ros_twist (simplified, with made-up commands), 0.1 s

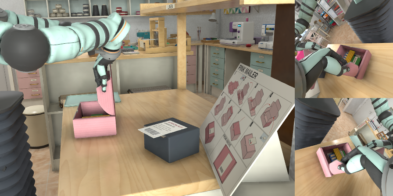R 471 -112 943, 3 -8 -100, -37 92 -8, 0, tips 13 33 104, 17 42 105, 4 43 105. L 483 108 944, 4 7 -100, 48 88 8, 0, tips 12 -33 104, 18 -42 104, 1 -43 105. Base. Camera 458 -1001 1142, 17 95 -26, 98 -18 -3

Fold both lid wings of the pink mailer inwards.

right_twist: {linear: {x: -0.009, y: 0.016, z: 0.002}, angular: {x: 0.13, y: 0.04, z: -0.66}}
right_gripper: {position: 0.001}
right_thumb: {thumb_x: 0.000, thumb_y: 0.000, thumb_z: 0.000}
right_index: {index_x: 0.000, index_y: 0.000, index_z: 0.000}
right_middle: {middle_x: 0.000, middle_y: 0.000, middle_z: 0.000}
left_twist: {linear: {x: -0.008, y: -0.021, z: -0.004}, angular: {x: -0.13, y: 0.01, z: 0.71}}
left_gripper: {position: 0.000}
left_thumb: {thumb_x: 0.000, thumb_y: 0.000, thumb_z: 0.000}
left_index: {index_x: 0.000, index_y: 0.000, index_z: 0.000}
left_middle: {middle_x: 0.000, middle_y: 0.000, middle_z: 0.000}
cmd_vel: {linear: {x: 0.000, y: 0.000}, angular: {z: 0.00}}
